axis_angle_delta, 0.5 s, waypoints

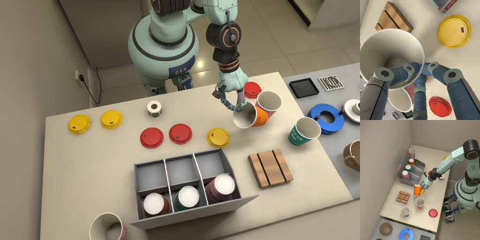R 419 -31 176, 49 3 -87, -86 17 -47, 0, tips 0 -8 146, 5 4 146, -6 4 146. Base. Camera 637 -426 823, -39 28 -88, 58 82 0

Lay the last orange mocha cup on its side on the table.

position: -12.3 -5.9 -8.9; rotation: 0.71 0.56 0.42 32.6; thumb: 0.0 0.9 -0.5; index: -1.2 -0.7 -0.8; middle: 1.2 -0.7 -0.8
base: 0.0 0.0 0.0
